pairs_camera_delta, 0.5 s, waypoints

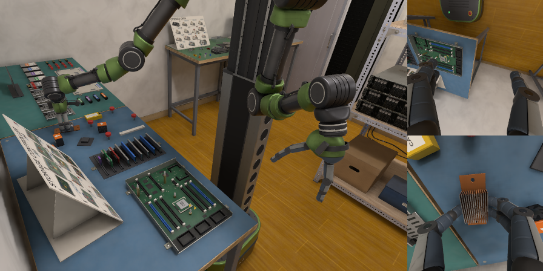R -656 -47 1185, -7 82 57, 42 54 -73, 39, tips 0 -28 145, 12 28 146, -12 28 146. L 253 108 666, -38 73 57, 64 65 -42, 126, tips 0 75 145, 12 -74 147, -12 -74 147. Base. Camera 702, 7 -82 -57

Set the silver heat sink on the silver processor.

R: position x=+13 y=-22 z=-25 grip=-15 thumb thumb_x=+0 thumb_y=+16 thumb_z=-4 index index_x=+0 index_y=-12 index_z=-3 middle middle_x=+0 middle_y=-13 middle_z=-3 | L: position x=+0 y=+0 z=+0 rotation rx=+0.1 ry=+0.0 rz=+0.1 | base forward=+0 left=+0 turn_left=+0.0
